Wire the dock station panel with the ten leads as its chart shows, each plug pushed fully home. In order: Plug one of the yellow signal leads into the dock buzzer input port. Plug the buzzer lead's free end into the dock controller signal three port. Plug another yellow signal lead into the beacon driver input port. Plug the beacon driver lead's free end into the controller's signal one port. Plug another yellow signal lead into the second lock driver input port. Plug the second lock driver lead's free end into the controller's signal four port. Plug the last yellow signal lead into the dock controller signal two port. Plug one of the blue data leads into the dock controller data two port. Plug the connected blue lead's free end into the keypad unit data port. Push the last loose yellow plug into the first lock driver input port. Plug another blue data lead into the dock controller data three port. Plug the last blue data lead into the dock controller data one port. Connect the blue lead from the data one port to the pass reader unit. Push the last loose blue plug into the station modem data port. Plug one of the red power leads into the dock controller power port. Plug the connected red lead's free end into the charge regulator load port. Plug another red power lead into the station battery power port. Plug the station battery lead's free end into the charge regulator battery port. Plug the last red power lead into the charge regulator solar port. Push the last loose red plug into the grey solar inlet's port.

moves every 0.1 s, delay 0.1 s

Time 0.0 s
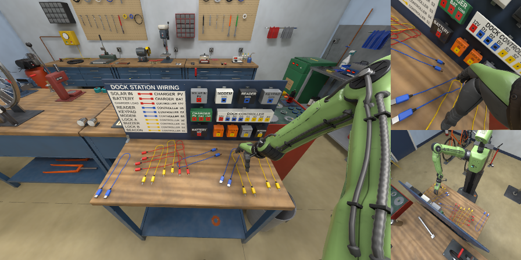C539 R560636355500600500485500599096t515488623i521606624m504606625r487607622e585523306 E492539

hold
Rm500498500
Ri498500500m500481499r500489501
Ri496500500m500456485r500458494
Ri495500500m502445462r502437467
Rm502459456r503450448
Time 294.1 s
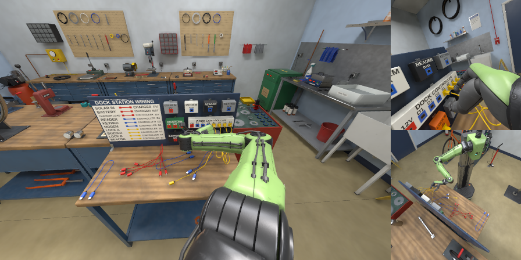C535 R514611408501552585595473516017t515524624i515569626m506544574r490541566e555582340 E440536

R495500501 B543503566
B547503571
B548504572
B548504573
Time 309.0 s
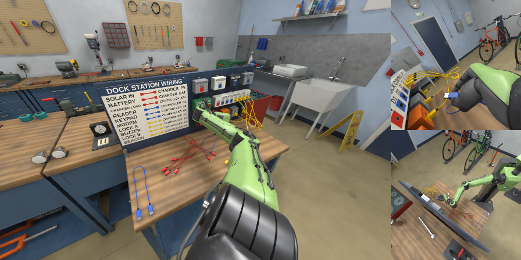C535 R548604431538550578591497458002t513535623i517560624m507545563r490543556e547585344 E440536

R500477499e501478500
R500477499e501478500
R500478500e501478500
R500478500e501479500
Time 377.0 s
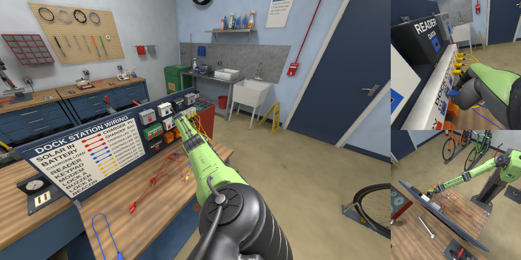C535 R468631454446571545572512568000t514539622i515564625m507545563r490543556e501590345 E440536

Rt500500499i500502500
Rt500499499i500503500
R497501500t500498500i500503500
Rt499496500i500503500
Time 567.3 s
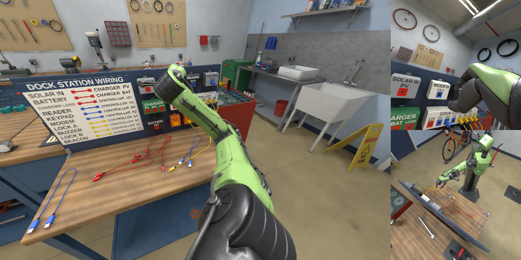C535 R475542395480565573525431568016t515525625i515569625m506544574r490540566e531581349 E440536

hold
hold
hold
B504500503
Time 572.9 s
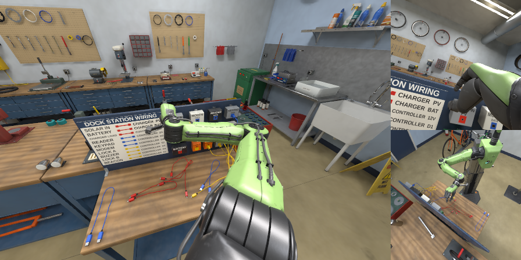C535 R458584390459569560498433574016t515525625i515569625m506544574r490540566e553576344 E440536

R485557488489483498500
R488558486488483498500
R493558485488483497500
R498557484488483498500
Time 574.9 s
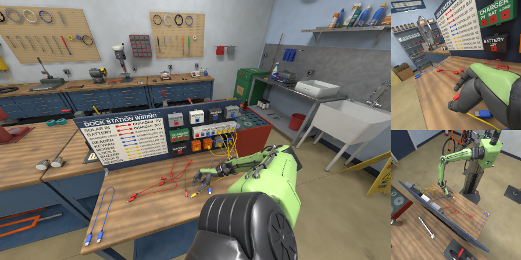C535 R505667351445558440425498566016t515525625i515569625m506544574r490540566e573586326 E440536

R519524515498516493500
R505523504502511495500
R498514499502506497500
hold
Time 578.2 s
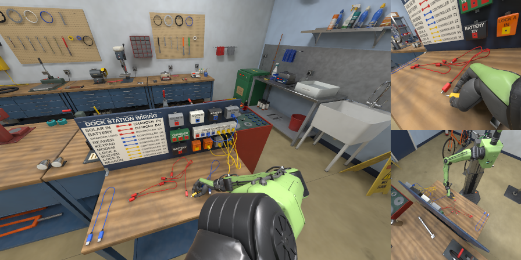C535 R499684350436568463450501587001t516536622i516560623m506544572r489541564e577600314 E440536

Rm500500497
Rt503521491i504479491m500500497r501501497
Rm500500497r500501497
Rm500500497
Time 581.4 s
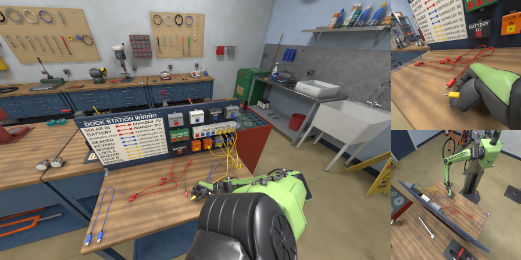C535 R498685345437568462448500585004t517533623i516561624m507543573r490540565e578600311 E440536

Rt500514496i502486496m500500497r500500498
Rt502524491i504476491r500500497
Rt501522492m500500497r500500497
Rt500513496i501488496m500500497r500500497
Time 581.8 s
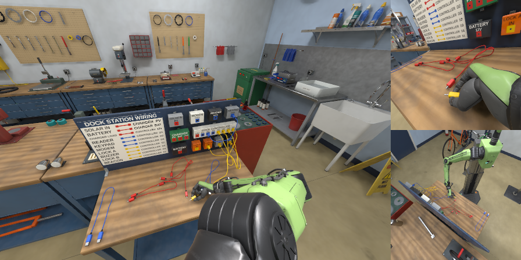C535 R498685345437568462448500585001t517535623i517559624m507543571r490540564e578600311 E440536

Rt499508498i498492498m500500497r500500497
Rt500512496i499488496m500500497r500500497
Rt500515495i501484494m500500497r500500497
Rt501518493i503481492m500500497r500501497
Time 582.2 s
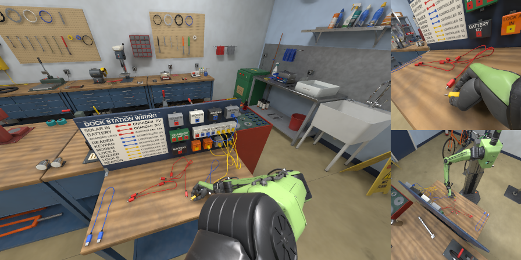C535 R498685345437568462448500585001t517535623i516560625m507543568r490540560e578600311 E440536

R499495501499498501500t501524490i504477489m500500497
R498483504496495503500t502527489i505474488r500501498
R491470507492492503500t502520492i503480491m500501498r500501498
R478461509488493500500t501512496i500488496m500501498
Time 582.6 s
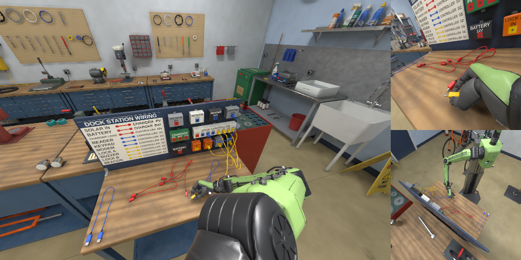C535 R498682346437566458445501583000t515536623i518559625m507544564r490541557e577598314 E440536

R467462509487497496500i500487495r500501499
R462473508491505493500m500501499r500501500
R463483507496512491500t503516495i501483494
R469487508500516492500t503519493i502481492
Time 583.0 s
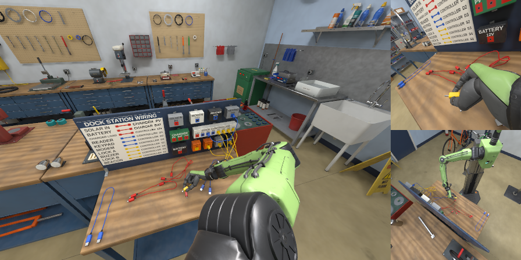C535 R486667349442561446443517580001t514536623i517559625m507545562r490543555e572583329 E440536

R475488512503517493500t503516494i502484494
R480486518505519493500t502515495
R484483524506521494500t502512496i502488496
R488480529508522496500
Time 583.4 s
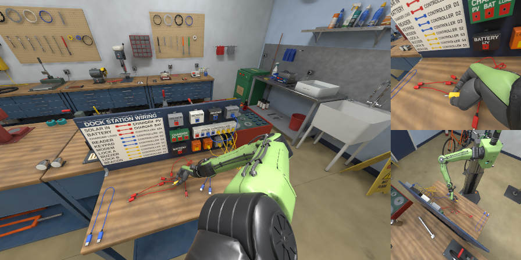C535 R474662355437569463468520593002t514536624i516559625m507545562r490543556e567579334 E440536

R492475533509523497500
R497470537510525499500t502513495i502486495
R501467539512525500500t502513496
R506465538512525501500t503516494i503483494m500500501
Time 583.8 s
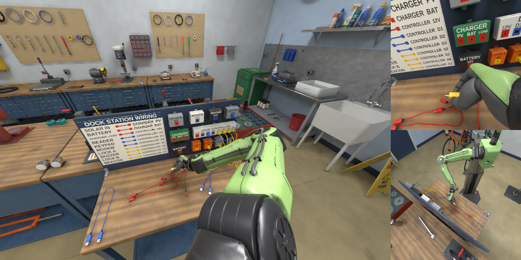C535 R470651371433575496503508600002t514536624i516559625m507545562r490543556e563576338 E440536

R509467533511522502500t503519493i504481492
R508474524508517502500t503522491i504478490
R506483515506511501500t503525490i503476489
R503492507t504528488i503474487
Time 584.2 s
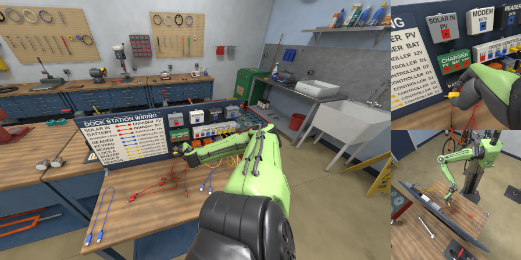C535 R473637386436571528534494594001t514536624i518558625m507545563r490543556e561574340 E440536

Rt505526489i505476489
Rt504518494i503484494m500500499
Rt503512496i502489496
Rt502512496
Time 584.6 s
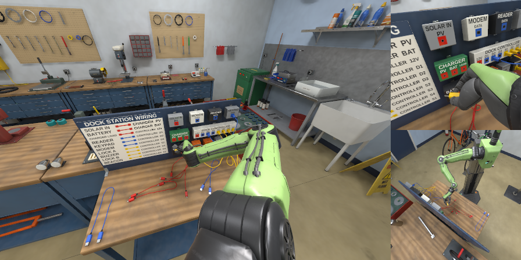C535 R474635388437571532538492592001t514535624i516558625m507545563r490543556e561574340 E440536

hold
hold
hold
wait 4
R502500507501505502500t501514495i502486495m500500501
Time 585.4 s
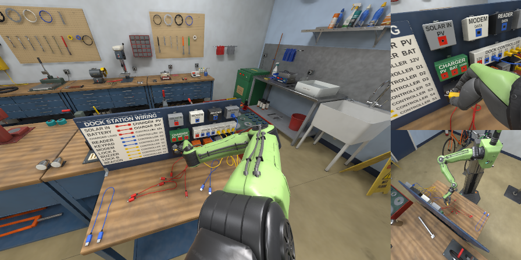C535 R474635388437571532538492592002t515535624i516559625m507545562r490543556e561574340 E440536

R506502515500510504500t502518493i503482493
R515511520498517506500t503521492i504479491
R524519521496523507500t502519493i503481492
R530525517495525507500t503521492i501479491
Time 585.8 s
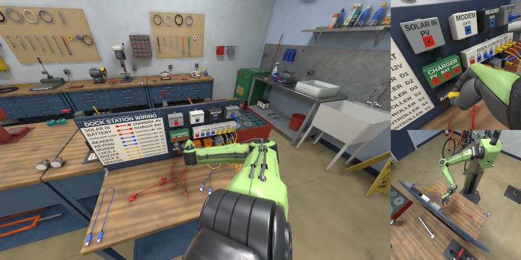C535 R479639395440567543556497583000t514536624i522558625m507545563r490543556e562587335 E440536

R534527513495526507500t505520492
R538528510496527506500t506518493i500482492
R540529510496526505500t507518493i496482492
R537532514496526504500t509520492i497480491
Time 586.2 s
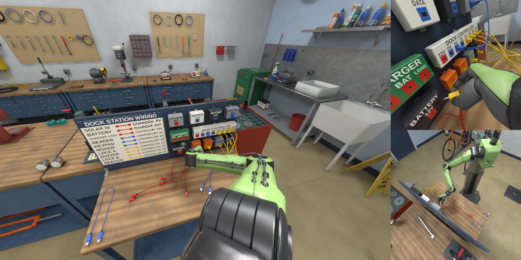C535 R495651402454566560583509555000t511537623i519558625m507545563r490543556e560601329 E440536

R532533519496524504500i502480492
R518524520497516503500t507526489i505477489
R505514519497507501500t505530486i506472486
R499505511498502500500t504533483i507468483
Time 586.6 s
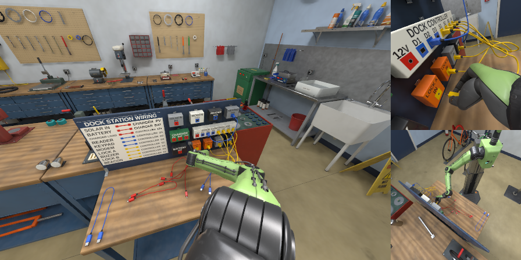C535 R506664410469567567595516528001t518536624i516559625m507545563r490543556e553611325 E440536

Rt503537480i508465479
Rt503535481i508466480
Rt502528487i506472486m500500499r500501499
Rt500520492i504479491m500500498
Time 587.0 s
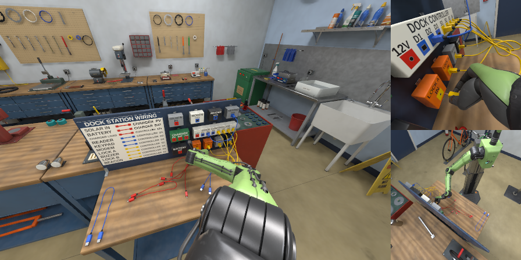C535 R506665412469568567595516527000t518537623i516559625m507545563r490543556e549613326 E440536

Rt500518493i504482492m500500499
hold
R499499500
hold
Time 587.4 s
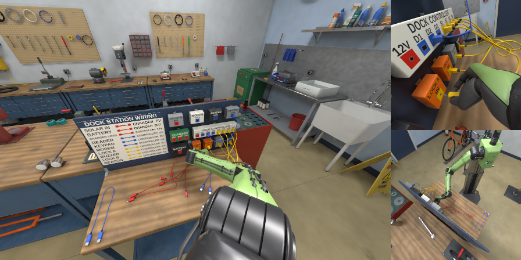C535 R506664412469568567595516527001t515536623i520559625m507545562r490544555e549612326 E440536

R500500500
hold
hold
Rt505518493i499481492m500500501r500499501
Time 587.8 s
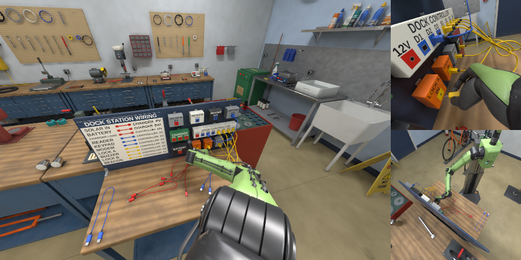C535 R506664412469568567595516527000t514537623i520559625m507545562r490544555e549612326 E440536

hold
hold
hold
hold
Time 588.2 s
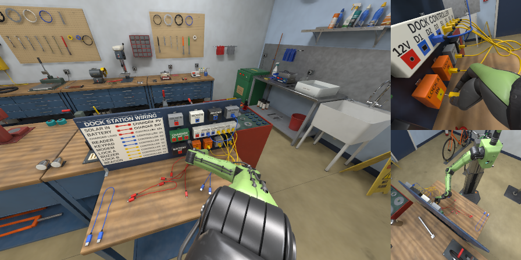C535 R506664412469568567595516527001t515536624i516559625m507545562r490543556e549612326 E440536

hold
hold
hold
hold
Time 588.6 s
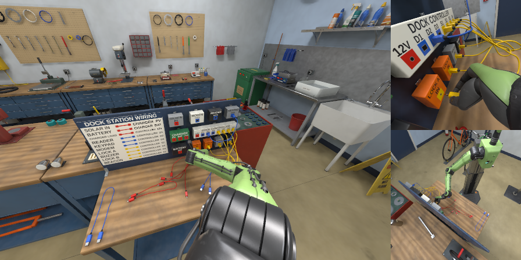C535 R506664412469568567595516527001t516536624i516559625m507545562r490543556e549612326 E440536

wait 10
Rt502518493
hold
R499499501
R498499503499500499500
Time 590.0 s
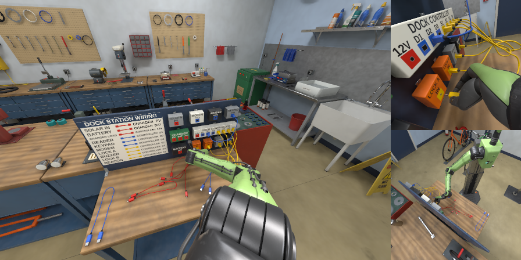C535 R506664412469568567595516527001t515536624i516559625m507545562r490543556e549612326 E440536

R498499505498500498500
R498499505
R498500505
R499500504
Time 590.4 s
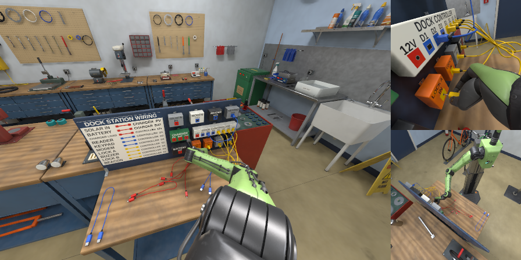C535 R505664414471570565595515527001t515536624i516559625m507545562r490543556e547613326 E440536

R499499503
R499499503t501518493
R499499503
R499499503500500500500t503523491i505477490
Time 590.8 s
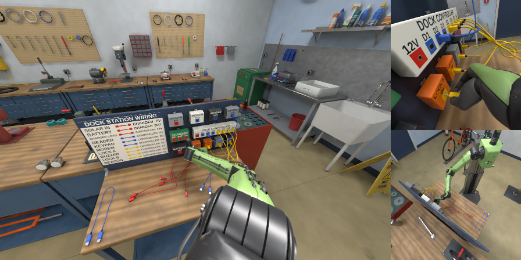C535 R504664416471570565595515527001t514536623i516559625m507545562r490543556e545613327 E440536

Rt504527488i505473487
Rt505530486i506469484
Rt506534483i507466481
Rt508537480i508463478
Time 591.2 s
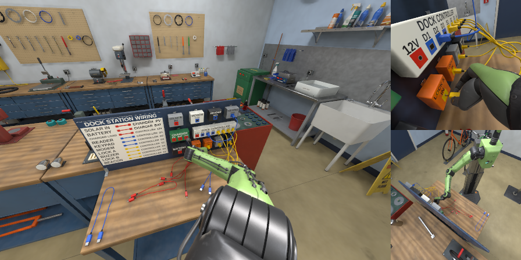C535 R504664416471570565595515527000t513537623i516559625m507545562r490543556e545613327 E440536

R499500499t508534483i506466481
R500500496t509531484i506469483
R502500494t509527488i505474487
R502499493t508519493i503481492m500500499r500501499
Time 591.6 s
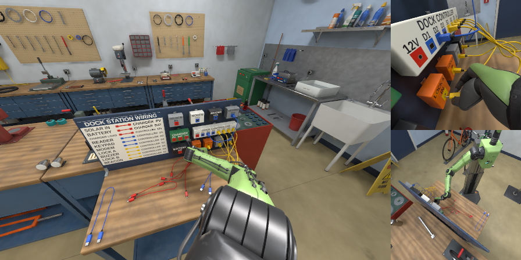C535 R505664415471570565595515527000t511536623i516558625m507545562r490543556e546613327 E440536

R502499493500500499500t507511497i502489496
R501500494
Rt504512496i500489496
R500500499t502513496m500500501
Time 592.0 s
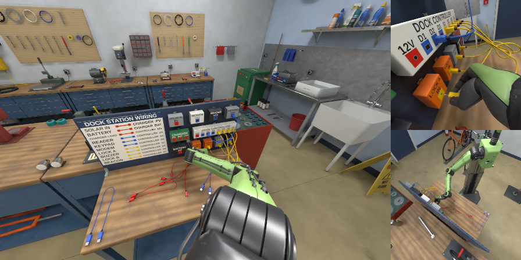C535 R505664412471570565595514527002t516535624i517558625m507545562r490544555e548613326 E440536

hold
hold
Rt501512496i502490496r500499501
hold
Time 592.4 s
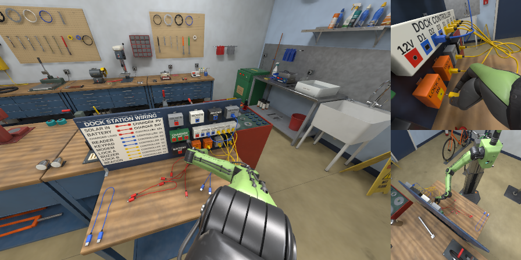C535 R505664412471570565595514527002t516535624i516559625m507545562r490544555e548613326 E440536

hold
hold
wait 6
R500501503t501514496i502487496
R500502506t502518493i503482493
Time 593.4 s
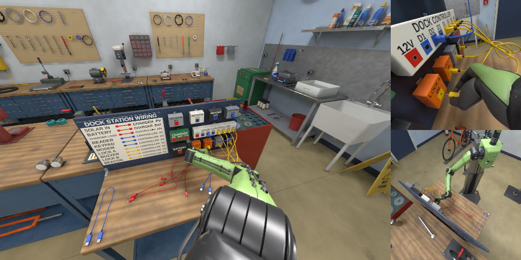C535 R505664412471570565595514527002t515535624i516559625m507545562r490543556e548613326 E440536

R500501506t502519493i503481493
R499500505500500501500
R499500504
R499500503t503519493
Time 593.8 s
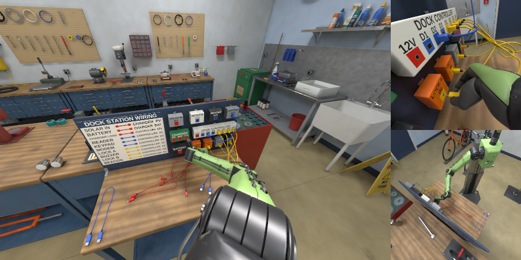C535 R505665415471570565595515527001t515536624i517559625m507545562r490543556e546613326 E440536

R499499503i502481492
R499499503
hold
Rt504523490i503476489
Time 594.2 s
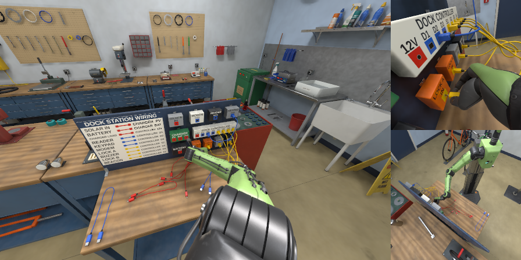C535 R505665416471570565595515527001t514536624i517559625m507545562r490543556e545613327 E440536

Rt505527487i504472486
Rt506531485i506469484
Rt505524490i505475489m500500499r500501499
Rt504518493i504481492
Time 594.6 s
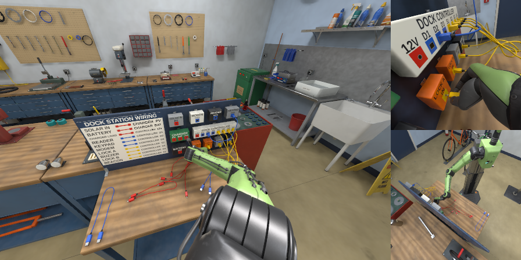C535 R505665416471570565595515527000t514537623i516559625m507545562r490543556e545613327 E440536

R499500500500501500500
R499500500499505502500t504519493i504480492m500500501
R497499501499509503500t504523490i502475488r500499501
R496499502499508503500t504529487i501471485
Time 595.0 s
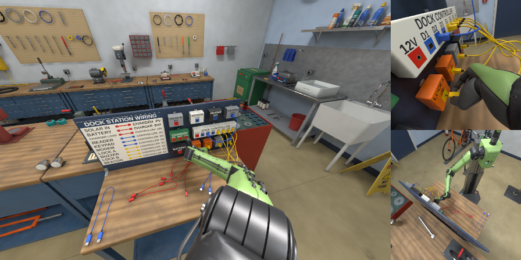C535 R505665416472570566596516523001t515537624i521559625m507545562r490544555e543614327 E440536

R496499503500505502500t505532484i501467482
R497499503500503501500t507536481i506463479
R498500504500502501500t509539477i508460475
R497500504500502501500t509540477
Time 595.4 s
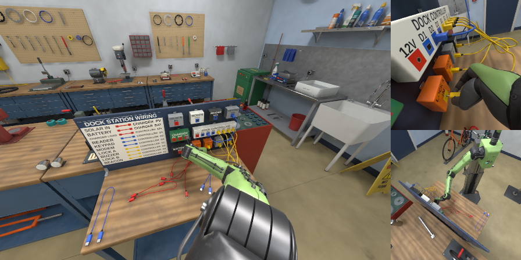C535 R504665417476570567597519514000t511537623i516559625m507545563r490543556e540615328 E440536

R497500505500501501500t510539477
R497500505t511538478i509459474
R497500505500500501500
hold
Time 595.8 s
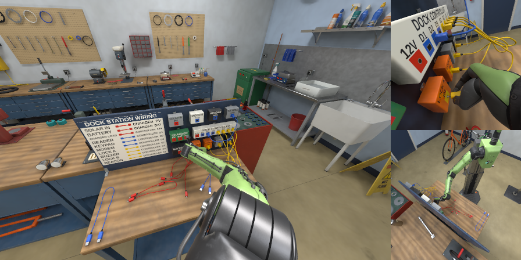C535 R504665418477570567597520512000t509540622i516560625m507545563r490543556e538615329 E440536

hold
R497500502500502501500
R496500500500504501500t513535481i509460476
R496500501499504502500t512534482i508461477
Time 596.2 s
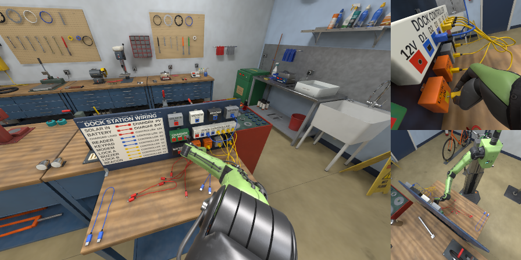C535 R504664418478570568597521510000t509540622i516560625m507545563r490543556e537615329 E440536

R496500502499504502500
Rt512533482i508462478
hold
Rt511532483i507462479
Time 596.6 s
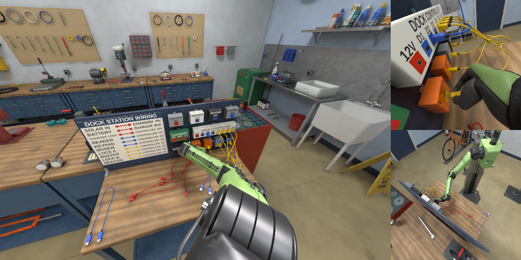C535 R503664418480570568597523504000t509540622i516561625m507545563r490543556e535616329 E440536

hold
R497500502500500501500
R496500502500503501500
R496499502499506502500t511531483i507463479
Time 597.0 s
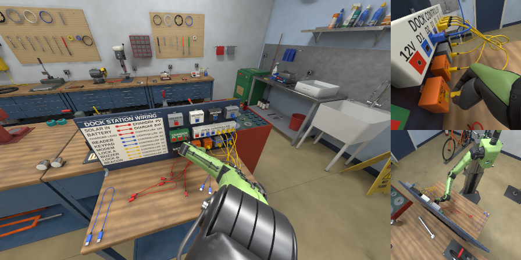C535 R503664417481570568597523503000t510540622i516561625m507545563r490543556e535616329 E440536

R495499503499505502500
R496500504499503502500t510533483i507462479
R497500504500502502500
R497500504500501501500
